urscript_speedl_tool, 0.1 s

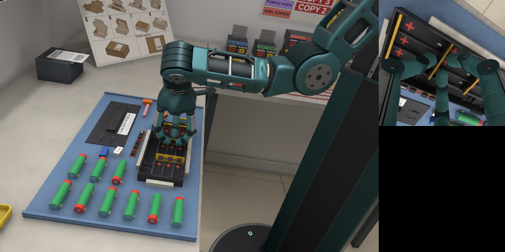R 23 440 624, 4 100 2, -5 2 -100, 17, tips 0 -17 152, 14 8 152, -15 8 152. Base. Camera 1296, 8 54 84, 99 -14 0

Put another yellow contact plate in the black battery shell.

speedl(in_tool([0.003, -0.002, -0.022, 0.00, 0.00, 0.00]), a=5)
rq_move(220)
set_thumb([0.000, 0.000, 0.000])
set_index([0.000, 0.000, 0.000])
set_middle([0.000, 0.000, 0.000])
set_base([0.000, 0.000, 0.00])
